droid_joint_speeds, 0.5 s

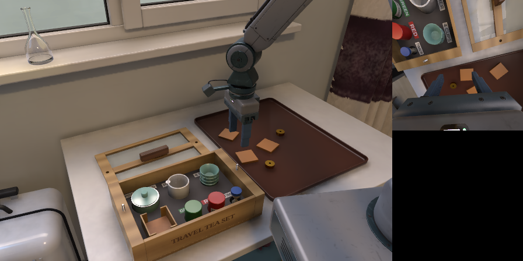R joints -3 36 33 118 -32 36 -43, 443 217 121, -2 0 -100, 98 18 -2, 68. Torso joints 533. Base. Camera -236 413 594, 83 -10 -55, -12 -99 -1

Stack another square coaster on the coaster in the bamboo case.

[0.00, 0.28, -0.25, -0.09, -0.20, -0.25, 0.00, 0.38, 0.000, 0.000, 0.000, 0.000]
